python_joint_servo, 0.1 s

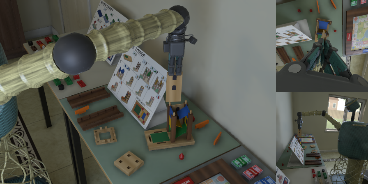R joints 134 42 45 86 -58 -81 -130, 812 -348 381, 0 0 -100, -36 -93 0, 4. Torso joints 610. Base. Camera 216 -1400 1140, 31 75 -58, 92 -39 -2
arm.servo_j([2.334, 0.735, 0.780, 1.505, -1.009, -1.416, -2.274])
arm.gripper.move(0.004)
torso.move(0.610)
base.move(0.000, 0.000, 0.000)

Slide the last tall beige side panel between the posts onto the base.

arm.servo_j([2.293, 0.749, 0.788, 1.432, -1.036, -1.430, -2.443])
arm.gripper.move(0.000)
torso.move(0.611)
